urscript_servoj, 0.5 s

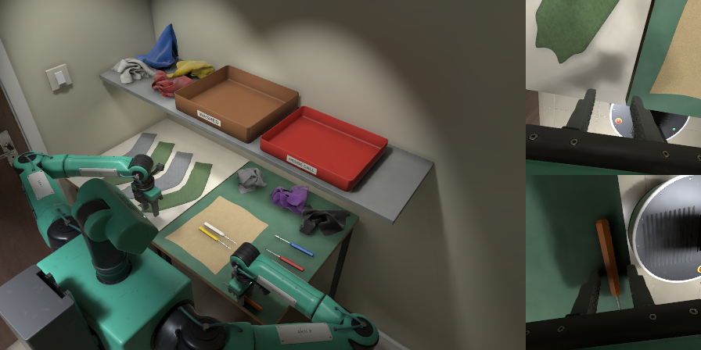R joints 71 43 -84 136 -104 95 3, 370 -138 796, 0 0 -100, -100 1 0, 35. L joints 82 78 -80 134 -90 92 -124, 401 342 872, 1 0 -100, 1 -100 0, 46. Torso joints 513. Base. Camera -193 -590 1960, 61 44 -66, 60 -80 3
servoj([1.2439, 0.7480, -1.4612, 2.3793, -1.8186, 1.6641, 0.0496]) # right
rq_move(173) # right
servoj([1.4362, 1.3595, -1.3958, 2.3378, -1.5674, 1.6143, -2.1564]) # left
rq_move(149) # left
set_torso([0.513])
set_base([0.000, 0.000, 0.0000])

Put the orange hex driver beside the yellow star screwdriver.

servoj([1.2400, 0.7442, -1.4694, 2.3821, -1.8390, 1.6661, 0.0562]) # right
rq_move(185) # right
set_base([0.000, 0.000, -0.0003])
